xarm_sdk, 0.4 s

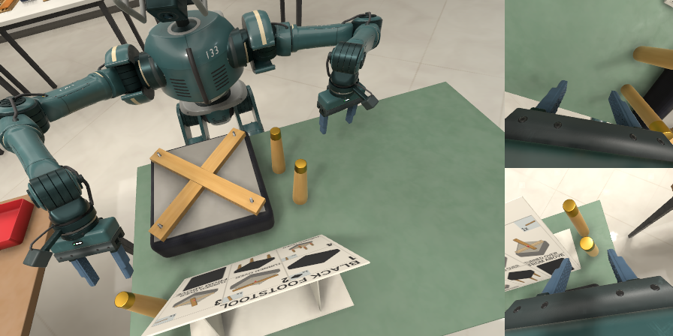R 646 -250 245, 51 -1 -86, -4 -100 -1, 65. L 358 359 192, 1 0 -100, 17 -99 0, 75. Base. Camera 834 88 752, -58 0 -81, 21 97 -14
right.set_servo_cartesian([645.5, -250.4, 244.9, -179.3, -30.3, -2.4])
right.set_gripper_position(499)
left.set_servo_cartesian([357.8, 358.5, 192.2, -179.8, -0.3, 9.9])
left.set_gripper_position(576)
base.move(0.0, 0.0, 0.0)

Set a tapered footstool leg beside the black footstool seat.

right.set_servo_cartesian([677.7, -251.0, 187.1, -179.3, -30.4, -2.4])
left.set_servo_cartesian([357.9, 358.7, 191.9, -179.8, -0.3, 9.9])
base.move(-0.1, 0.3, 0.0)
